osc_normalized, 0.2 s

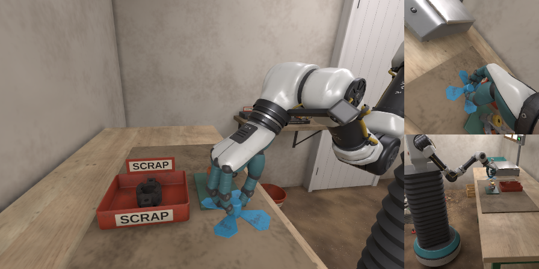R 566 -259 98, 0 0 -100, 99 -13 0, 16, tips 15 32 124, 24 63 126, 6 62 125, -9 40 59, -21 40 54. Base. Camera 759 -69 307, -51 -80 -31, -85 53 2

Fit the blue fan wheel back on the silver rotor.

[-0.082, -0.162, 0.215, 0.004, 0.002, -0.094, 0.98, 0.000, 0.000, 0.000, 0.000, 0.000, 0.000, 0.000, 0.000, 0.000, 0.000, 0.000, 0.000, -0.001, 0.003, -0.007, 0.000, 0.000, 0.000]
